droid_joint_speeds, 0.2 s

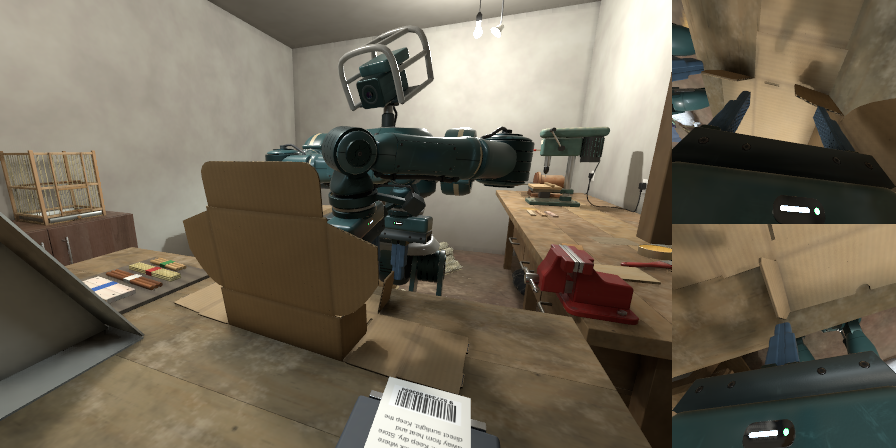R joints 89 -11 -90 80 -95 91 -86, 382 144 56, 7 -2 -100, -6 -100 1, 0. L joints 92 19 -88 62 -83 102 -50, 543 128 96, -18 2 -98, 98 -6 -18, 89. Torso joints 323. Base. Camera 971 302 298, -87 -44 -23, -45 89 -1

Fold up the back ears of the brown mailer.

[0.00, -0.01, 0.00, -0.02, 0.00, 0.00, 0.00, 1.00, 0.00, 0.01, 0.00, 0.01, 0.00, 0.00, 0.00, 0.18, 0.000, 0.000, 0.000, 0.00]
